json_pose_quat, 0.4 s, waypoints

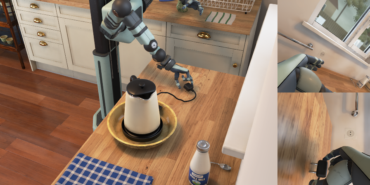R 554 -339 33, 43 -45 -78, 81 58 11, 33, tips 12 11 104, 12 75 105, 6 37 57, -8 35 52. L 451 52 269, 11 -99 -10, -99 -11 5, 81, tips 13 10 103, 18 -89 104, 3 -89 105, -11 -90 102. Camera 893 -1556 951, -35 71 -61, 91 42 -3
{"right": {"position": [0.554, -0.339, 0.033], "rotation": [0.315, 0.449, 0.830, -0.102], "gripper": 0.033, "thumb": [0.012, 0.011, 0.104], "index": [0.012, 0.075, 0.105], "middle": [0.006, 0.037, 0.057], "ring": [-0.008, 0.035, 0.052]}, "left": {"position": [0.451, 0.052, 0.269], "rotation": [0.460, 0.564, -0.482, 0.488], "gripper": 0.081, "thumb": [0.013, 0.010, 0.103], "index": [0.018, -0.089, 0.104], "middle": [0.003, -0.089, 0.105], "ring": [-0.011, -0.090, 0.102]}}

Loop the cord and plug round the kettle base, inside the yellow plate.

{"right": {"position": [0.556, -0.338, 0.033], "rotation": [0.275, 0.457, 0.842, -0.083], "gripper": 0.031, "thumb": [0.012, 0.010, 0.104], "index": [0.012, 0.070, 0.105], "middle": [0.006, 0.036, 0.062], "ring": [-0.008, 0.034, 0.056]}}
